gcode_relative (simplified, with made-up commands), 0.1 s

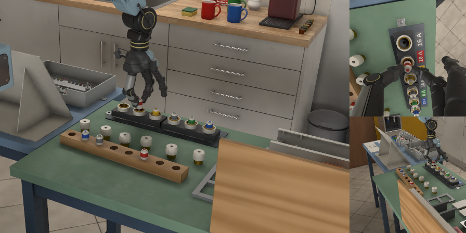R 853 62 86, 4 -1 -100, 99 -10 4, 17, tips 0 -21 176, 30 94 177, 0 19 178, -30 94 176. Camera -410 -792 742, 79 45 -43, 51 -86 5

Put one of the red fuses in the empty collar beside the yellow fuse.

G91 G1 X0.1 Y0.6 Z-4.4 A0.0 B0.0 C0.0 S2.1
